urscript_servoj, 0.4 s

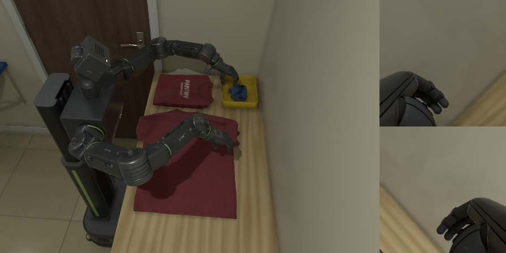R joints 121 34 -117 103 70 -54 71, 595 -95 281, 14 2 -99, 98 14 14, 38, tips 13 14 104, 18 64 105, 3 65 105, -10 64 102, -23 66 92. L joints 87 58 -72 92 67 -66 31, 629 299 284, 14 -1 -99, -99 9 -14, 37, tips 13 -14 105, 18 -64 105, 3 -64 105, -11 -64 102, -23 -66 92. Torso joints 708. Base. Camera 511 -841 1265, -4 65 -76, 100 7 1
servoj([2.1191, 0.5887, -2.0445, 1.7903, 1.2288, -0.9495, 1.2338]) # right
rq_move(136) # right
set_thumb([0.013, 0.014, 0.104]) # right
set_index([0.018, 0.064, 0.105]) # right
set_middle([0.003, 0.065, 0.105]) # right
set_ring([-0.010, 0.064, 0.102]) # right
set_little([-0.023, 0.066, 0.092]) # right
servoj([1.5201, 1.0062, -1.2540, 1.6101, 1.1632, -1.1515, 0.5405]) # left
rq_move(137) # left
set_thumb([0.013, -0.014, 0.105]) # left
set_index([0.018, -0.064, 0.105]) # left
set_middle([0.003, -0.064, 0.105]) # left
set_ring([-0.011, -0.064, 0.102]) # left
set_little([-0.023, -0.066, 0.092]) # left
set_torso([0.708])
set_base([0.000, 0.000, 0.0000])

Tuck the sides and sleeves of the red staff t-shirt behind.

servoj([2.0971, 0.6047, -2.0574, 1.7815, 1.2100, -0.9335, 1.2287]) # right
rq_move(158) # right
set_thumb([0.013, 0.021, 0.104]) # right
set_index([0.018, 0.060, 0.105]) # right
set_middle([0.003, 0.062, 0.105]) # right
set_ring([-0.010, 0.062, 0.102]) # right
set_little([-0.023, 0.063, 0.092]) # right
servoj([1.5006, 0.9935, -1.2622, 1.5973, 1.1466, -1.1339, 0.5503]) # left
rq_move(146) # left
set_thumb([0.013, -0.020, 0.104]) # left
set_index([0.018, -0.062, 0.105]) # left
set_middle([0.003, -0.063, 0.105]) # left
set_ring([-0.011, -0.062, 0.102]) # left
set_little([-0.023, -0.064, 0.092]) # left
set_base([0.000, 0.000, 0.0003])
